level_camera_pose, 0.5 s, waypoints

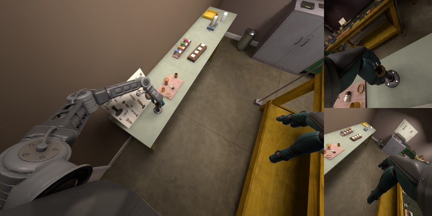R 300 281 49, 0 100 0, 57 0 82, 96, tips 15 -12 123, 21 106 124, 4 106 125, -13 107 122. L -38 768 397, -1 100 0, -90 -1 44, 44, tips 16 -17 125, 24 -76 125, 6 -76 126, -10 -40 61. Base. Camera 1748, 0 90 43, 100 0 0
R575570262500600500557500582096t500500500i500500500m500500500r500500500 L491692349499600500410499544044t500500500i500500500m500500500r500500500 B500500500

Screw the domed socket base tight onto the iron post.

L490692349499600499406499467044i499500500r500500505
